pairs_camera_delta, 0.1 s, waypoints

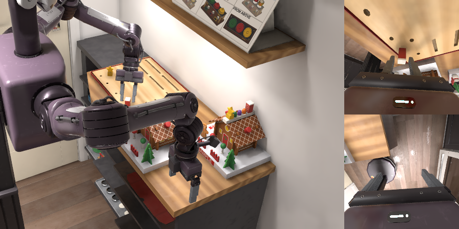R 30 209 1368, -6 80 59, 48 55 -69, 110. L -187 -65 1949, -10 99 11, 99 11 -5, 38. Base. Camera 1169, 6 -80 -59

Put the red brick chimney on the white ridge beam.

R: position x=+0 y=+0 z=+0 rotation rx=+0.0 ry=+0.0 rz=+0.0 | L: position x=+1 y=-2 z=+0 rotation rx=+0.0 ry=+0.5 rz=+0.2 grip=-38 | base forward=+1 left=+0 turn_left=+0.0
